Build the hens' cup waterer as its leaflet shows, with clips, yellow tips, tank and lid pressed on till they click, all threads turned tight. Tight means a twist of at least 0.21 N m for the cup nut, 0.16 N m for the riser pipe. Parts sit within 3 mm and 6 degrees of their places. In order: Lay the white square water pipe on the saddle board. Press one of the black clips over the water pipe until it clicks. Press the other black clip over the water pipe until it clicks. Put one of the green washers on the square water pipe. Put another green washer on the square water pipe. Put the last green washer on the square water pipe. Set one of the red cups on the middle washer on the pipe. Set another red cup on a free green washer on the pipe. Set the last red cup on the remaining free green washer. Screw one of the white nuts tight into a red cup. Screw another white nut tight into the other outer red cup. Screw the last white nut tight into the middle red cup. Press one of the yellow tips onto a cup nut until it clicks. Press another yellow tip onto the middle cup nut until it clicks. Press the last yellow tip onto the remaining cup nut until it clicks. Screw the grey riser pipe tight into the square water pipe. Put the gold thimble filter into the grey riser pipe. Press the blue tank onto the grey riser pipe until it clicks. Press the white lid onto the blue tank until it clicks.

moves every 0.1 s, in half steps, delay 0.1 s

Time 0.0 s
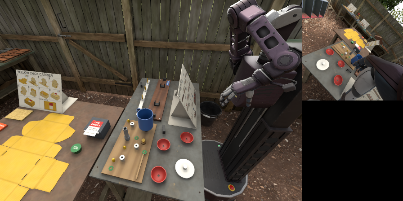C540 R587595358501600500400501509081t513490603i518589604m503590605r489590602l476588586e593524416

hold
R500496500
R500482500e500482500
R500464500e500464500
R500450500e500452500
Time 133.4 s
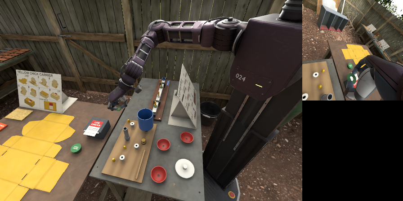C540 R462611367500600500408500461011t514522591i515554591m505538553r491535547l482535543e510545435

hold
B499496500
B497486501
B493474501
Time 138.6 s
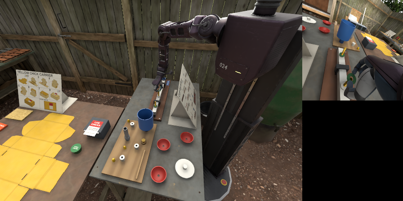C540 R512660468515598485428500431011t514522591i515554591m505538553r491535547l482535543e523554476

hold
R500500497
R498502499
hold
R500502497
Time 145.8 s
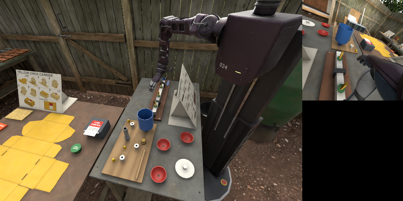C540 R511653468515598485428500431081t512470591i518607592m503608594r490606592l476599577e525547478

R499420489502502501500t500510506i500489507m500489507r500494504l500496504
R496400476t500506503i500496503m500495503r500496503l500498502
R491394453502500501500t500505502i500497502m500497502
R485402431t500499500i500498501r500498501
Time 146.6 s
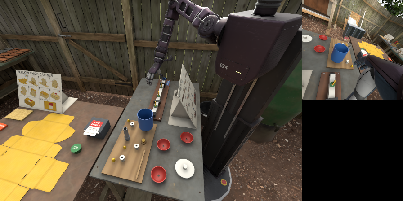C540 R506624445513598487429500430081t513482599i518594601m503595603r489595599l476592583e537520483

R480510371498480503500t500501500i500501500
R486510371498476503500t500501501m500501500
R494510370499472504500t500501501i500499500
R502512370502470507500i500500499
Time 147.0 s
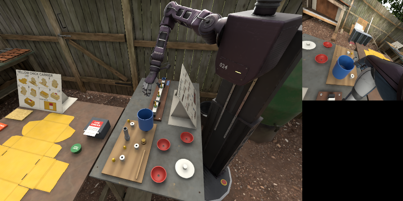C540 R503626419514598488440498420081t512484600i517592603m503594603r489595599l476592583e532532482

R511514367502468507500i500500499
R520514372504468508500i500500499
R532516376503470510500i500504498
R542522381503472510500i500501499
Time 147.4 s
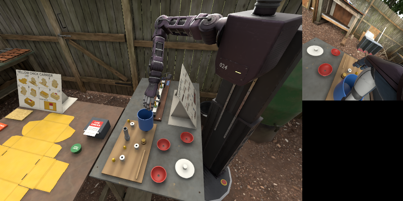C540 R505629393511599493460498408081t512484601i517588605m503595603r489595599l476592583e519547473

R547544390504474508500i500506497
R543566405505478509500
R536590424504480508500
R526606447504484508500i500501499e492578425
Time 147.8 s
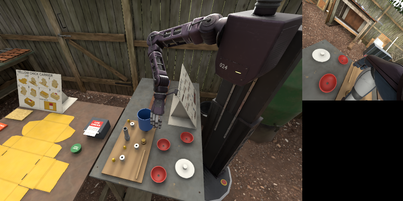C540 R514640372505600498477499403081t513484601i517590604m503595603r489595599l476592583e507563456

R518618463502486507500
R513618477501488506500
R509604489501492506500i501506497
R505582496502494504500
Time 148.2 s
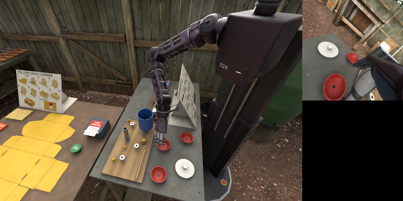C540 R517664365502600500487500401081t512484601i517587605m503595603r489595599l476592583e508579442

R504558498
R501540498i500501499
R501520498499500502500i500501499
Ri500501499
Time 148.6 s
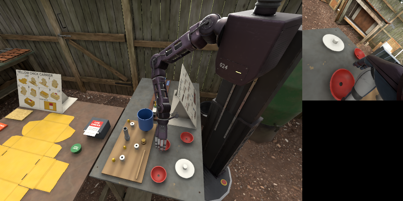C540 R517675365501600501489501401081t512484601i518589604m503595603r489595599l476592583e512587437

Ri500506497
Ri500506497
hold
R501506498
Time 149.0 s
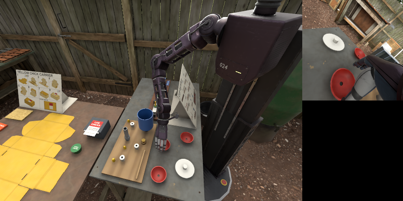C540 R517675365500600500489500401081t513484601i517590604m503595603r489595599l476592583e512588438

R500518500i500501499
R501528498
R503534500i500501499
R503528500i500505497
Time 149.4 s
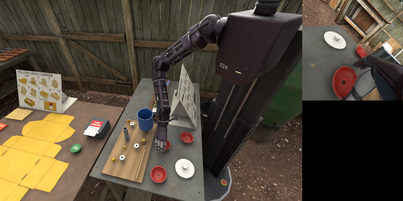C540 R517679365500600500489500401081t512484601i517588604m503595603r489595599l476592583e514589436

R502520501
R500510500
hold
Ri500501499
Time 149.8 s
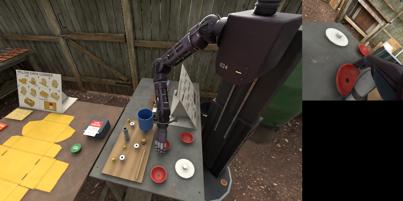C540 R517683365500600500489500401081t512484601i517590604m503595603r489595599l476592583e516592435

R501500498
Ri501504498
Rt500505502i501495501m500493502r500494503l500495504
Rt500513504i501488501m500487502r500488503l500491506
Rt500513504i500488501m500488502r500488502l501490506
Rt500510502m500489501r500488500l501492504
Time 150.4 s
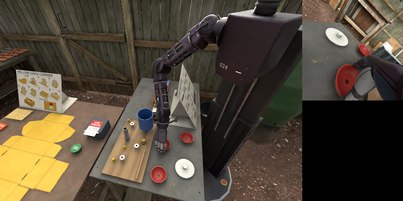C540 R517683365500600500489500401079t513491603i518580607m503586605r490587602l476586587e516592435

Rt500496499i500504500m500496501l500494503
Rt501500500i500500501m500501500
Rt500506501i500495501m500501500
Rt500517504i499487500m500494500r500495500l501495501
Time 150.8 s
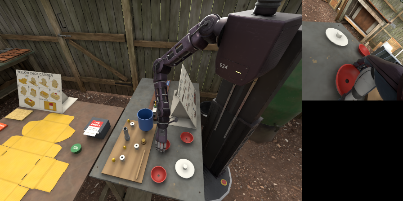C540 R517683365500600500489500401077t513492604i518581606m503581606r490578602l476579590e516592435

hold
Rt501516503
Ri500492500r500498500
hold
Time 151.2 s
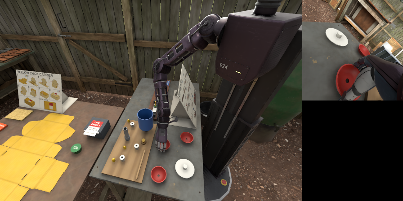C540 R517683365500600500489500401072t512493604i517578605m503578606r490573602l477574591e516592435

hold
R501478498
R501450498500502500500
R500418503498504499500i500491501r500498500
R501396508497508498500e469440544
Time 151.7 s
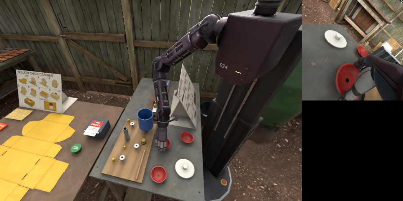C540 R517678365500600500488500401072t513494605i518578605m503578606r490573602l477574591e514590437

R501384518495510496500e473430555
R501380531493510492500e485424569
R503388552489508489500e503418585
R501400574484506488500t499515502i500490500m500496499r500498500
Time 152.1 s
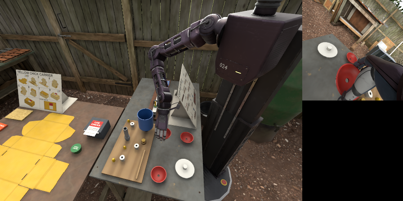C540 R517656369503600497482497402072t513494605i518578605m503578606r489573602l477574591e509576448

R503432598483502487500
R504464616483498487500
R504486626485492491500
R501496630488486496500
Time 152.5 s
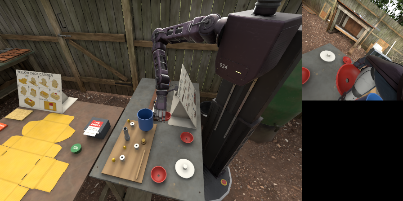C540 R518641387511598485479488403071t512494604i518577605m503578605r489572602l477574591e515559467

R498498630494478501500
R497496629501472506500
R496494626507464510500
R496494623512458514500t501514503i499491501
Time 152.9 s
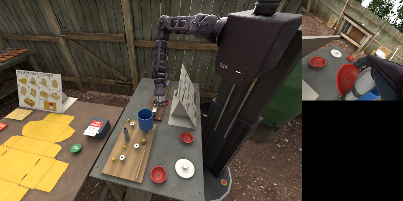C540 R517640414513598482493483402071t512494604i518577605m503578605r489572602l477574591e523545477

R493492621515454517500
R491492617517452518500
R491492614516452515500
R488498614516450512500
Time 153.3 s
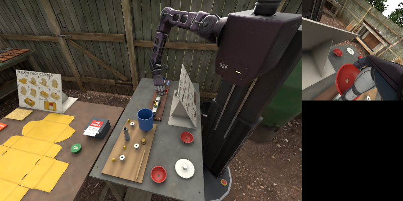C540 R515638439505600493525492404072t513493604i518578605m503578605r489572602l477574591e527536480

R487520611514450511500
R489544600511452509500
R492564572508460503500
R495568539506470502500
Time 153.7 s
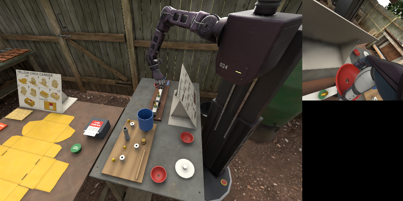C540 R513641463498600502557503418072t513493604i518578605m503578605r489572602l477574591e526537479

R497558513503482502500t499514503
R500542503502490501500
R501522498
hold
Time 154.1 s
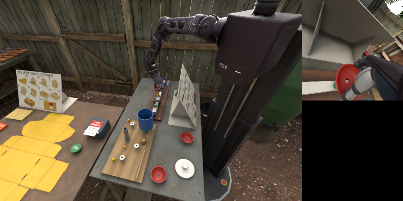C540 R512653468497600503568505427072t512493604i518578605m503578605r489572602l477574591e523548476

R500500497502500501500
hold
hold
R500502497
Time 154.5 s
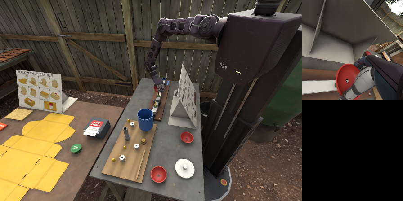C540 R512654468497600504569505427072t512493604i518578605m503578605r489572602l477574591e522549476

R500506497
hold
hold
hold
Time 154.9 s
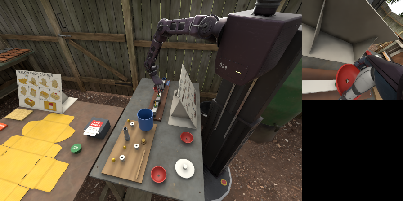C540 R512655468497600504569505427072t512493604i518578605m503578605r489572602l477574591e522550476

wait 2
R500500497
R500504497
R500508497
R501510498
R501510498
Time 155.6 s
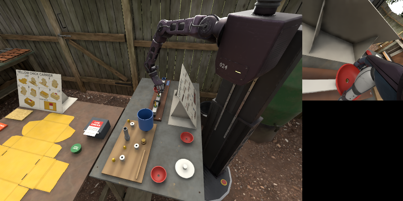C540 R512656468497600504569505427072t512493604i518578605m503578605r489572602l477574591e522551475

R501510498
R501510498
R501510498
R501510498
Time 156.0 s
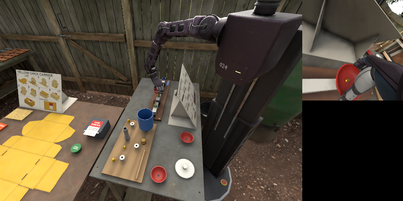C540 R512659468497600504569505427072t512493604i518578605m503578605r489572602l477574591e522553474

R500510497
R501510496
R500510497
R501510498
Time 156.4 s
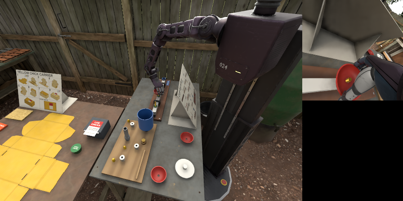C540 R512661468497600504569505427072t512493604i518578605m503578605r489572602l477574591e521556474

R501510498
R501510498
R500510497
R500510497
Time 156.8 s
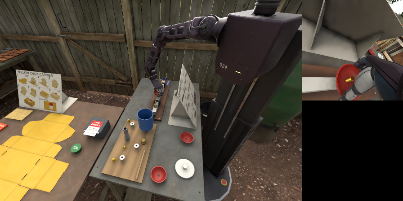C540 R512663468497600504569505427072t512493604i518578605m503578605r489572602l477574591e521558473

R501510498
R501510498
R501508498
R501508498
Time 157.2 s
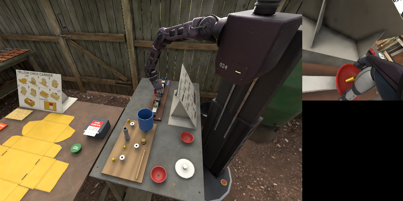C540 R512666468497600504569505427072t512493604i518578605m503578605r489572602l477574591e521561472

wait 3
Rt500510502i500493500m500497500r500499500
Rt500503501i500497500m500499500
Rt500499500i500501500m500501500r500501500l500501500
Rt500497499i500504500m500504500r500504500l500503500
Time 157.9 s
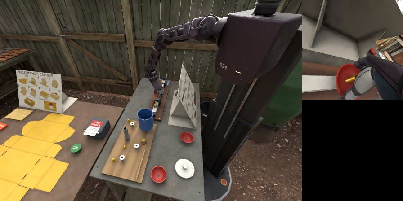C540 R512667468497600504569505427073t512493604i518578605m503578605r489572602l477574591e521562471

Rt500496498i500505500m500505500r500506500l500505499
Rt500489494i500516496m500516498r500521498l500514493
Rt500492496i500513496m500513497
Rt500497499i500509497m500509498
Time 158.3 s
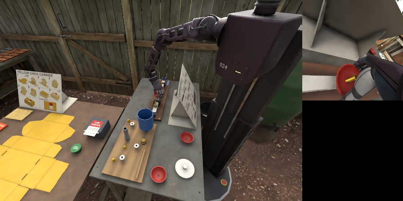C540 R512667468496600504569505427081t512487602i518585604m503585605r489581602l477581589e521562471

Rt502501501i500502499l499505497
R501486498t502502501
R501464498t500501500
R501440486
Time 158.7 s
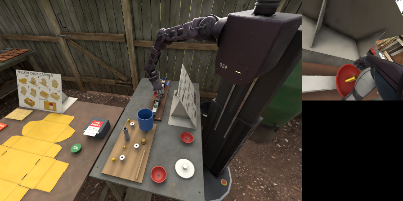C540 R512666468497600504569505427081t514484601i518594601m503594603r489594600l477588586e521561472

R502422464l500502498
R504424432498502499500
R506438401
R504454380497504498500l499504497
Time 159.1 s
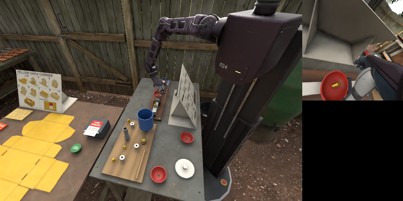C540 R512652462496600504568506427081t513485601i518594601m503594603r489594600l477588585e523547476

R505464372497504498500
R504468370494504498500
R505470372494504498500l499502499
R504472370492504497500
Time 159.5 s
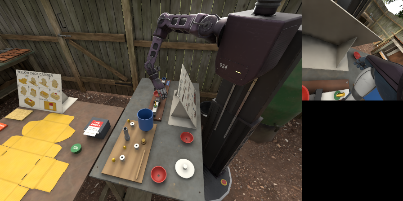C540 R513644437497600502567503426081t513485601i518594601m503594603r489594600l477590585e522544476

R503476368492504497500l499502498
R503478368492506497500l500502498
R500478369492506497500l500502498
R499480370494506498500l500502499
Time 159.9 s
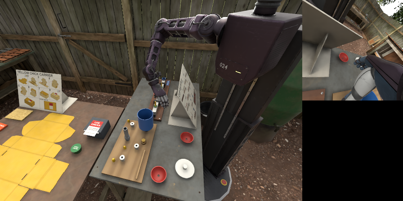C540 R514639410499600498565499424081t513485601i518594601m503594603r489594600l477590584e518552472

R497482369495508496500e458548440
R497486369497510498500e455546430
R496488368498510499500
R496490368500512500500
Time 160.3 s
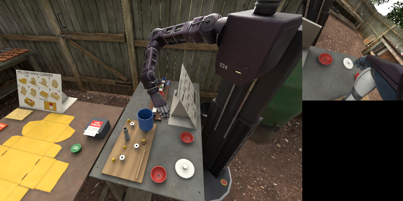C540 R513635383501600494561495421081t513485601i518594601m503594603r489594600l477592583e509562459

R494490370503514500500
R493494368503516500500
R491496367504518501500
R490510371504520501500
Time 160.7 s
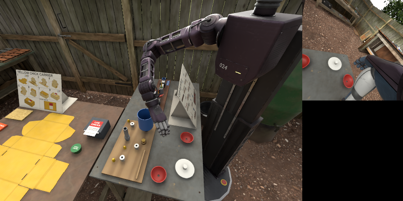C540 R512634357501600496553496415081t513485601i518594601m503594603r489594600l477592583e501571439

R490532379503520502500
R492562395502522501500e511538397
R494590420502522501500
R497610445502520501500
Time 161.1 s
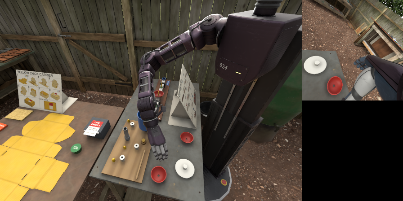C540 R510640332501600499541499409081t513485601i518594601m503594603r489594600l477592583e501578416

R498624466502520501500
R499616482500518503500
R500600493500514503500
R501578498500510503500
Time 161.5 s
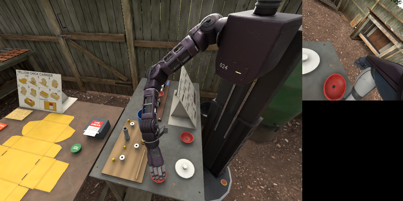C540 R509663323501600500528500404081t513485601i518594601m503594603r489594600l477592583e510589403

R502556504
R500534503499502502500
hold
hold
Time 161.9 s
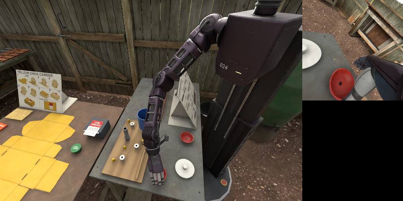C540 R509675323501600500524500403081t513485601i518594601m503594603r489594600l477592583e516595398

hold
hold
hold
R504500501
hold
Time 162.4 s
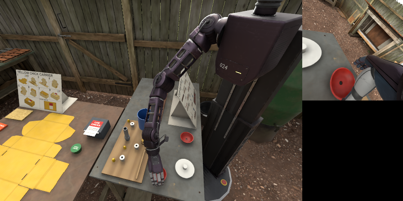C540 R509675323500600500523500403081t513485601i518594601m503594603r489594600l477592583e517595397

R502500501
hold
hold
R503500500
R503502500
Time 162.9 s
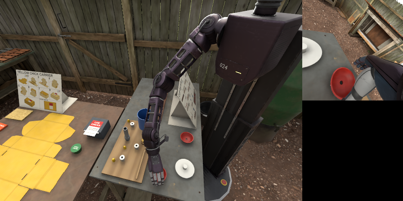C540 R509675323500600500523500403081t513485601i518594601m503594603r489594600l477592583e517595398

R503512500
R504524498
R504530498
R502532497
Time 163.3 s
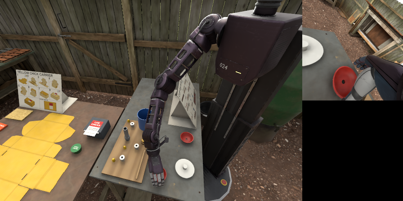C540 R509679323501600500524500403081t513485601i518594601m503594603r489594600l477592583e518596396

R503526500
R503516500
hold
hold
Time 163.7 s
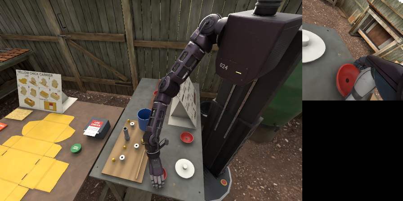C540 R509683323501600500524500403081t513485601i518594601m503594603r489594600l477592583e523598392

hold
R501500498t500510504i500490504m500488502r500488502l500488507
Rt500511504
Rt500510503i500491503m500490502
Rt500507501i500490501m500487501r500487501l501491503
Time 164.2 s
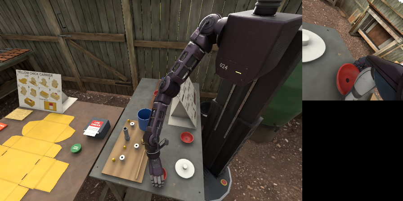C540 R509683323500600500523500403081t513491603i518587604m503586604r489585602l476583588e523598392

Ri500487500m500489500r500494500l500496502
Rt500497499i500498501m500501500l500499500
Rt500506501i500501501m500503500l500502499
Rt500514502i500499501m500502500
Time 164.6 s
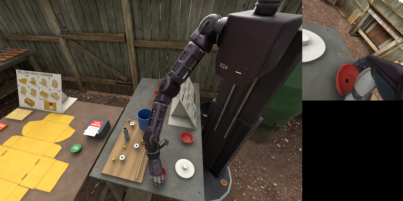C540 R509683323500600500523500403072t513492603i518578605m503577605r489576602l477577591e523598392

Rt500513502i499495501m500498500
Rt500515503i499487500m501491499r500494500l500496501
Rl500495502
hold
